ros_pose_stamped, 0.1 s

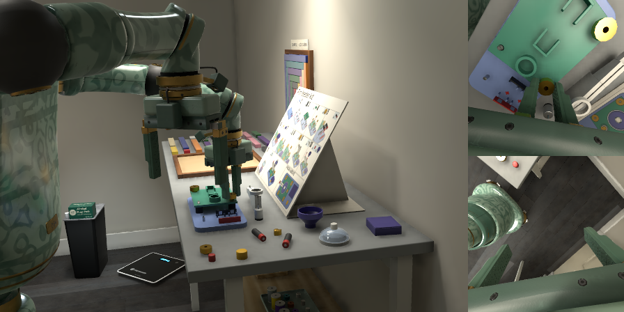R 444 -173 216, 0 0 -100, 89 -46 0, 110. L 501 237 57, 0 0 -100, 78 62 1, 22. Base. Camera 533 -935 414, -2 97 -22, 100 0 -5
right_pose: {position: {x: 0.4445, y: -0.1730, z: 0.2162}, orientation: {x: 0.853, y: 0.522, z: -0.002, w: 0.001}}
right_gripper: {position: 0.1100}
left_pose: {position: {x: 0.5012, y: 0.2367, z: 0.0566}, orientation: {x: 0.434, y: 0.901, z: 0.003, w: 0.001}}
left_gripper: {position: 0.0222}
base: {forward: 0.0000, left: 0.0000, turn_left: 0.000}

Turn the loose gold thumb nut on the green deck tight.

right_pose: {position: {x: 0.4445, y: -0.1728, z: 0.2162}, orientation: {x: 0.853, y: 0.522, z: -0.002, w: 0.002}}
left_pose: {position: {x: 0.4996, y: 0.2371, z: 0.0541}, orientation: {x: 0.434, y: 0.901, z: 0.003, w: -0.003}}
left_gripper: {position: 0.0000}
